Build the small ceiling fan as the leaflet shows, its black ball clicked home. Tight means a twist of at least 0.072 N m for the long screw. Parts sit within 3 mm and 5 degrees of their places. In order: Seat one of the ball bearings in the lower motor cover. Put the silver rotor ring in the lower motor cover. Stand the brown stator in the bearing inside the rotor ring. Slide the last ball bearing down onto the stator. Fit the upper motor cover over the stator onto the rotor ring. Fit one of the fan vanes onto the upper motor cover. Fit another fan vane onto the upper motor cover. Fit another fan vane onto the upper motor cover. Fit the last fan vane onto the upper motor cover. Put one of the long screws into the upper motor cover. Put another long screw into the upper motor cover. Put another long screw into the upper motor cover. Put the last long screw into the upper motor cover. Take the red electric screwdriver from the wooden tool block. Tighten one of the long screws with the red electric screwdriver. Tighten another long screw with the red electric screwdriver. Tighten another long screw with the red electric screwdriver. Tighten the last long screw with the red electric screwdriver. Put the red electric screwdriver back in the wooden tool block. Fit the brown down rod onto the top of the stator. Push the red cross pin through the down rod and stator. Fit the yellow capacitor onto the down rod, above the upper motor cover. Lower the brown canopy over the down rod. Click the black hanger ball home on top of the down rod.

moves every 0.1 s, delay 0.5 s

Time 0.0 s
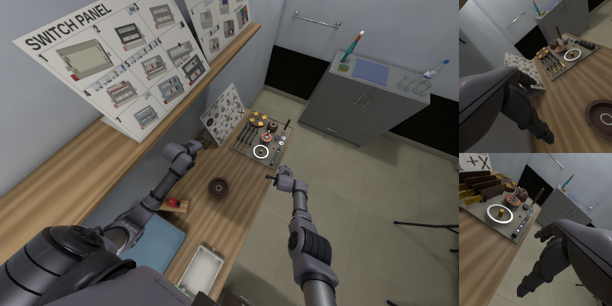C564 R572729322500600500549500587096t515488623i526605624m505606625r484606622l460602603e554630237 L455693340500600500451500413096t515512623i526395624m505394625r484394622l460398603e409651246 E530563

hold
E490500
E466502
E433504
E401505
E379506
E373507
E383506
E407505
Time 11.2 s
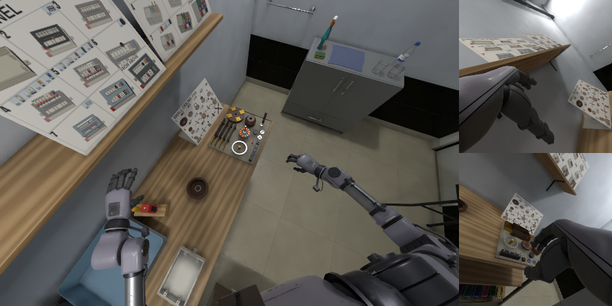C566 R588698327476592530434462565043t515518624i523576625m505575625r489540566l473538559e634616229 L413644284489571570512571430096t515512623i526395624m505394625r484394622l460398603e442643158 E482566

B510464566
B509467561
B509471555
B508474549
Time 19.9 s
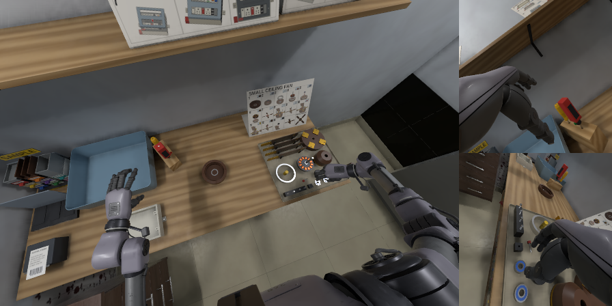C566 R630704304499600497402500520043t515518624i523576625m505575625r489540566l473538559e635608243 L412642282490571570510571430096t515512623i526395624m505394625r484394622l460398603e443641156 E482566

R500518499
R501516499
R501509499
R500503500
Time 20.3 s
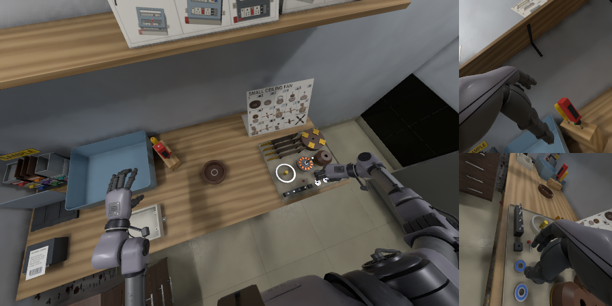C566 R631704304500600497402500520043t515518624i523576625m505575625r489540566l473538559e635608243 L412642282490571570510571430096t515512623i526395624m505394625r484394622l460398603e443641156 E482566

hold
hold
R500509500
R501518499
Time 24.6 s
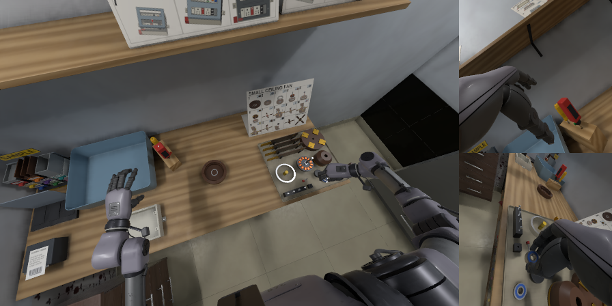C566 R631701304500600497402500521024t515526625i522565625m505564625r488543556l472539552e637604242 L412642282490571570510571430096t515512623i526395624m505394625r484394622l460398603e442641156 E482566

B477540520
B474548523
B471552525
B470553526
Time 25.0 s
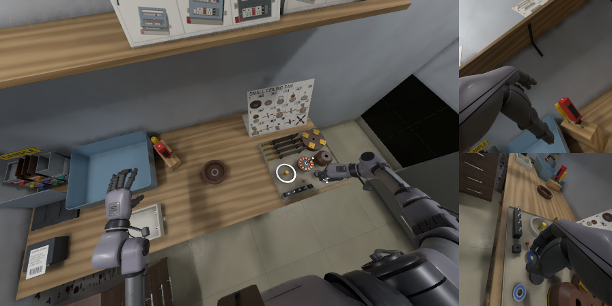C566 R626705304500600497402500522024t515526625i522565625m505564625r488543556l472539552e632609242 L407647284490571570510571430096t515512623i526395624m505394625r484394622l460398603e437645158 E482566

B471551526
B474546523
B478538519
B484528514
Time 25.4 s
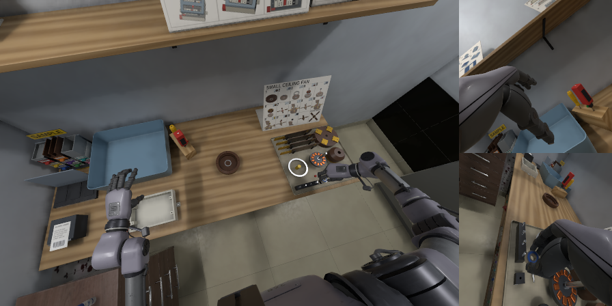C567 R627708300499600497402500520024t515526625i522565625m505564625r488543556l472539552e637611240 L409649277489571570511571430096t515512623i526395624m505394625r484394622l460398603e442647153 E482566

B491517509
hold
hold
Rt501515496m500495498l500501499
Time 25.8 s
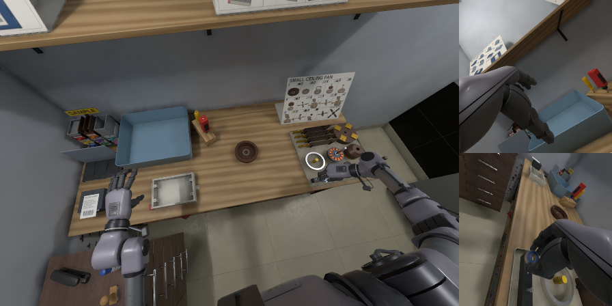C566 R626705300499600496402500522024t515526625i522565625m505564625r488543556l472539552e634608239 L407646280490571570510571430096t515512623i526395624m505394625r484394622l460398603e438644156 E482566

hold
hold
hold
hold
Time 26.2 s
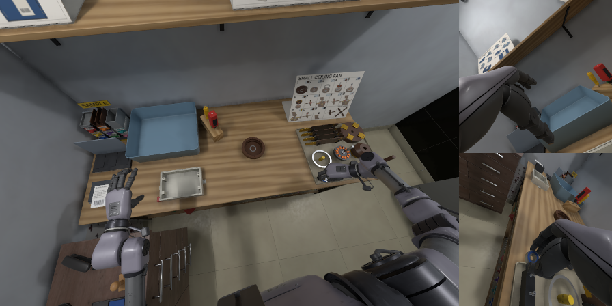C566 R629705303500600497402500522024t515526625i522565625m505564625r488543556l472539552e635608241 L410646283490571570510571430096t515512623i526395624m505394625r484394622l460398603e440644156 E482566

hold
R492500504500504500500
R483500509500509501500
R475500514500513501500
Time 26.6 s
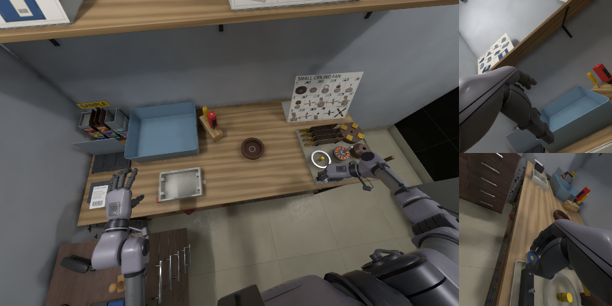C566 R629705303499600497402500521024t515526625i522565625m505565625r488543556l472540551e635608241 L410646282490571570510571430096t515512623i526395624m505394625r484394622l460398603e440645156 E482566

R470500517500517501500
R466500519499518502500
R465500519499519502500
R465500520500519501500
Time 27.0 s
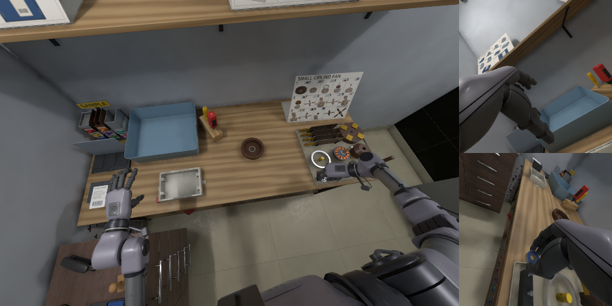C566 R626705304499600497403500526024t515526625i522565625m505565625r488543556l472540551e635608241 L410646282490571570510571430096t515512623i526395624m505394625r484394622l460398603e440645156 E482566

R466500519500519501500
R465500519500519502500
R465500519501518501500
R465500519501518501500
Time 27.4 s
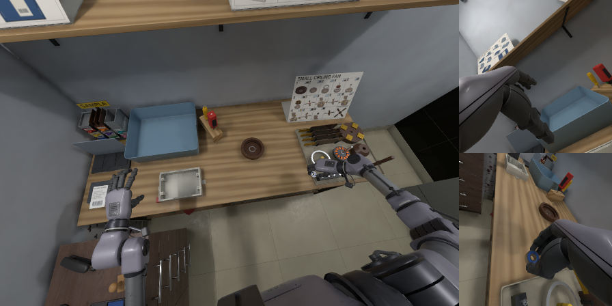C566 R613705312496600496413499548024t515526625i522565625m505565625r488543556l472540551e634610239 L410646282490571570510571430096t515512623i526395624m505394625r484394622l460398603e440645156 E482566

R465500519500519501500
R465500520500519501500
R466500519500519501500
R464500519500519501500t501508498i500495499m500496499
